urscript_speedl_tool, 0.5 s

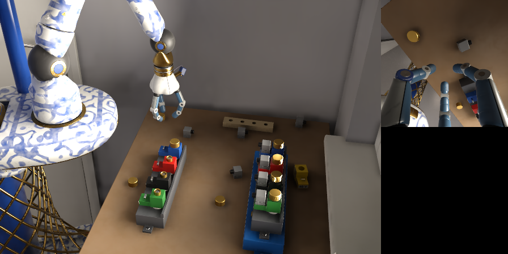R -81 845 1270, 1 100 0, 38 -1 -92, 40, tips 0 -28 147, 24 14 146, -24 14 147. Base. Camera 1758, 0 58 82, 100 0 0

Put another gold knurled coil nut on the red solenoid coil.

speedl(in_tool([0.032, -0.143, 0.048, 0.00, 0.00, -1.43]), a=5)
rq_move(184)
set_thumb([0.000, 0.000, 0.000])
set_index([0.000, 0.000, 0.000])
set_middle([0.000, 0.000, 0.000])
set_base([0.000, 0.000, 0.000])
